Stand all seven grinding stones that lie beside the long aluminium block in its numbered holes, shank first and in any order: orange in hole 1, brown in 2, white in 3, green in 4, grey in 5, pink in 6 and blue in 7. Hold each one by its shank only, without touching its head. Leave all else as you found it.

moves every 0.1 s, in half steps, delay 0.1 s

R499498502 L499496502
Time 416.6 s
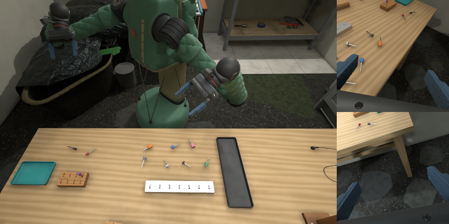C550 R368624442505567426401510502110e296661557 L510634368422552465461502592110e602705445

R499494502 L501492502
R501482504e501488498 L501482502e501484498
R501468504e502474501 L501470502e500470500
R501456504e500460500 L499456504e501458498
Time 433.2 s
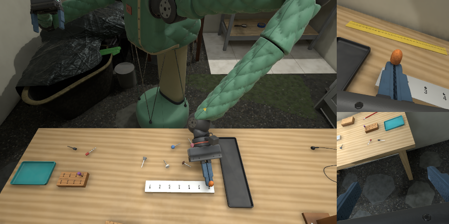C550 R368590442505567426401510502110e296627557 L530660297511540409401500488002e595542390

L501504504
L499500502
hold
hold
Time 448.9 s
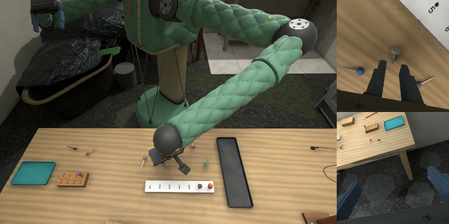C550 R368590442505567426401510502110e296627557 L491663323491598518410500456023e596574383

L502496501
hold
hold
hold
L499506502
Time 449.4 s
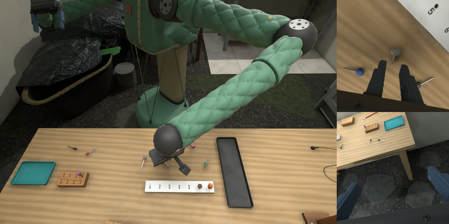C550 R368590442505567426401510502110e296627557 L491663323491598518410500456023e596574383

L499516502500498500500
L501520502
L502518501
L501512502
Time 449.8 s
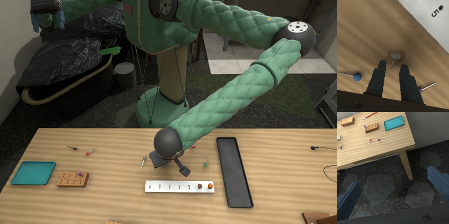C550 R368590442505567426401510502110e296627557 L491667323491598518411500455023e596575383

L501506502
hold
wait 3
L499496502498500499477
hold
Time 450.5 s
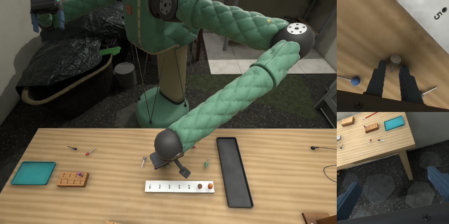C550 R368590442505567426401510502110e296627557 L492668323491598518411500455023e596576382

hold
hold
hold
hold
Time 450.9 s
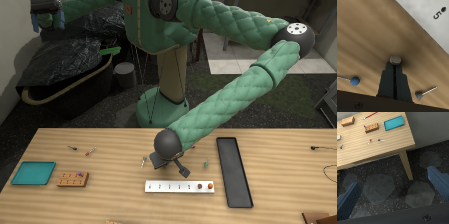C550 R368590442505567426401510502110e296627557 L491668322491598517411500455002e596576382

L501482502
L502466501496500499500
L510452493479502494500
L520448481460506489500
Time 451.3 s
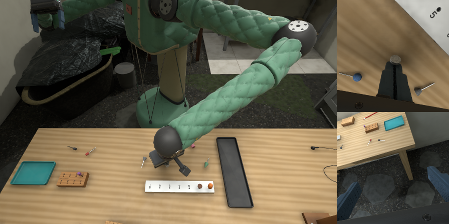C550 R368590442505567426401510502110e296627557 L492664322492599515411500455002e596575383

L529454469442508484500
L535466462435508480500
L540474455434508477500
L543480450434508477500
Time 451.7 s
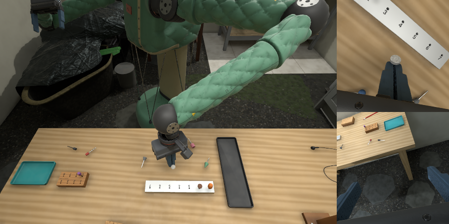C550 R368590443505567426401510502110e296627557 L498656315505597474408494461002e599560388

L543486450434508475500
L543488452432508475500
L540496455435506473500
L536502460435506472500
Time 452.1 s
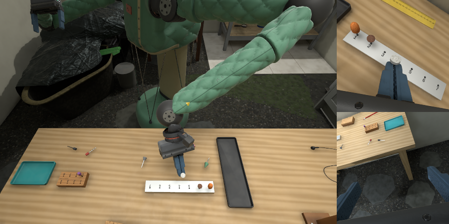C550 R368590442505567426401510502110e296627557 L507654304517572433405495470002e599554389

L529516471442504476500
L520524479455502481500
L513526489474500489500
L507522498
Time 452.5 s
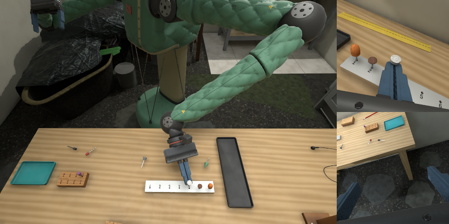C550 R368590442505567426401510502110e296627557 L512659297524540412404500473002e597565385

L503512503
L501506504
hold
hold
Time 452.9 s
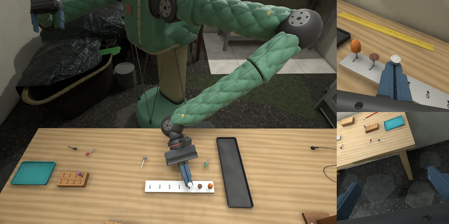C550 R368590442505567426401510502110e296627557 L513661297525539411404500473002e596567384

hold
L499500502
L501502502
L501502502
L501500502
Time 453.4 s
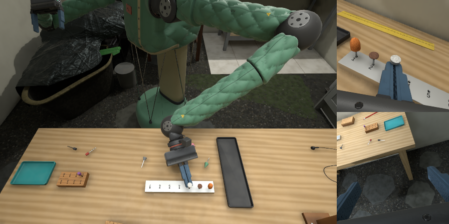C550 R368590442505567426401510502110e296627557 L513662297525539412404500473002e596568384

L499500502
L499500502
L499500502
L501500502
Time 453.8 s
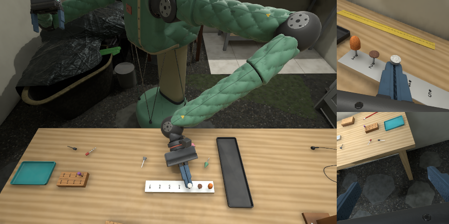C550 R368590442505567426401510502110e296627557 L513663297525539411404500473002e596569384

hold
hold
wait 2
L499498502498500499521
hold
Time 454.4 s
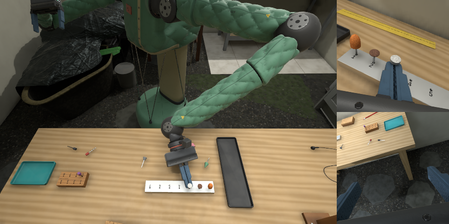C550 R368590442505567426401510502110e296627557 L513663297525539411404500473002e596569384

hold
L501496502
hold
hold
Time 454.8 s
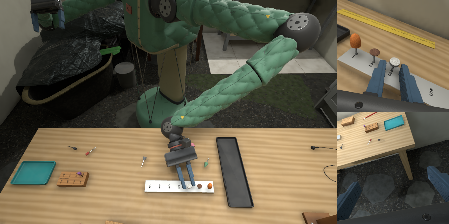C550 R368590442505567426401510502110e296627557 L513663297525539411404500473023e596570383

hold
hold
hold
hold
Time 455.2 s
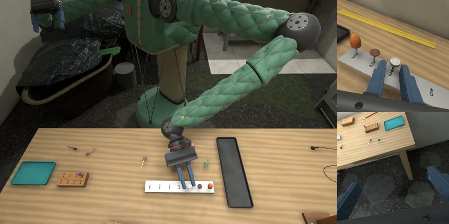C550 R368590442505567426401510502110e296627557 L513663297525539411404500473023e596570383

L496488515
L495480532504500499500
L502472546525504492500
L513472551546508486500e508426523
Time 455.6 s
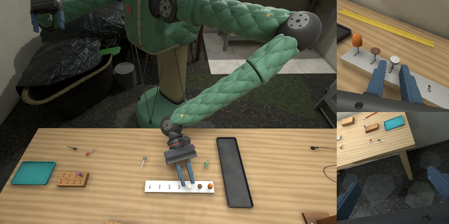C550 R368590442505567426401510502110e296627557 L512661301525541412404502473023e597564385

L525474553561514482500e504406530
L534484549571518483500e501400534
L540488542575522486500
L544494542574526487500
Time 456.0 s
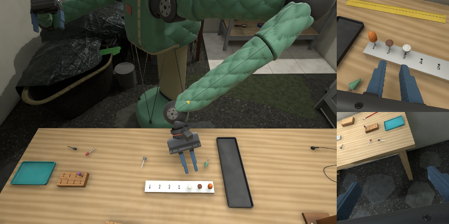C550 R368589442505567426401510502110e296627557 L517658310524568431403520486023e597546391

L544496542572528493500e485428523
L544496537569528499500e491456516
L540500534568530502500e500490506
L539504532567532506500e507522496
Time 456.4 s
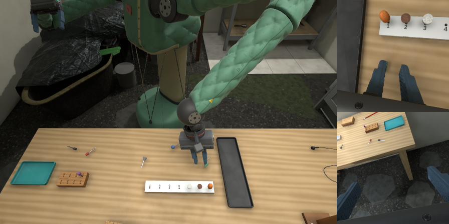C550 R368590442505567426401510502110e296627557 L527658319519595475405524522023e595528398

L532510526562530509500
L526512520551526510500
L517514515535518510500
L510516509521510506500
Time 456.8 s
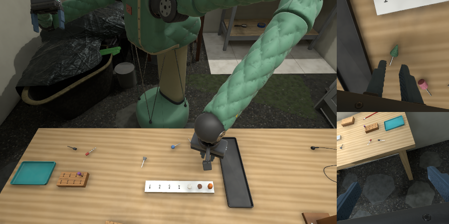C550 R368590442505567426401510502110e296627557 L533660323512599508411507545023e597534397

L505510505
hold
hold
L501506502
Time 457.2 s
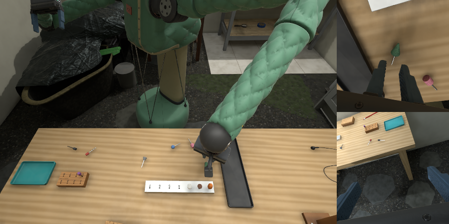C550 R368590442505567426401510502110e296627557 L534663324509598517413500549023e598538395

L501516502500502500500
L501520502
L499518502
L499512502
